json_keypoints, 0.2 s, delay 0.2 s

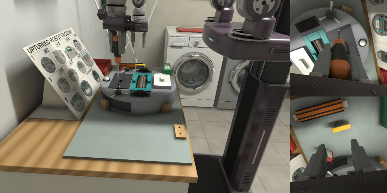R 458 -214 172, 0 0 -100, -100 1 0, 46. L 513 153 237, 0 0 -100, 85 -53 1, 30. Base. Camera 386 914 436, 2 -89 -46, -100 -4 3
{"right": {"points": [458.9, -214.3, 291.6, 491.6, -214.7, 171.5, 425.3, -213.7, 171.7]}, "left": {"points": [512.1, 153.4, 357.1, 533.7, 139.6, 237.2, 491.3, 166.0, 236.9]}, "base": [0.0, 0.0, 0.000]}

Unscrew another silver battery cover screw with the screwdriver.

{"right": {"points": [459.3, -214.2, 291.5, 492.0, -214.6, 171.4, 425.7, -213.6, 171.7]}, "left": {"points": [510.5, 152.2, 354.2, 529.7, 160.0, 234.3, 492.5, 143.9, 234.1]}}
